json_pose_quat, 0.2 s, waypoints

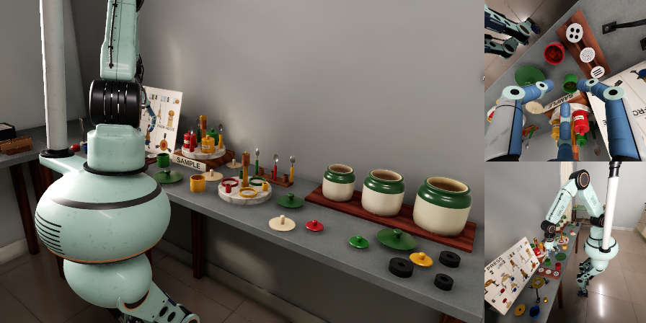R 313 337 930, 5 -10 -99, 92 40 1, 42, tips 0 -29 146, 25 15 146, -25 15 147. Base. Camera -556 -777 1322, 76 54 -36, 58 -81 2
{"arm": {"position": [0.313, 0.337, 0.930], "rotation": [0.050, 0.548, 0.834, -0.026], "gripper": 0.042, "thumb": [0.000, -0.029, 0.146], "index": [0.025, 0.015, 0.146], "middle": [-0.025, 0.015, 0.147]}, "base": [0.000, 0.000, 0.000]}

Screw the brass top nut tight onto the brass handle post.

{"arm": {"position": [0.298, 0.398, 0.922], "rotation": [0.053, 0.391, 0.919, -0.013]}}
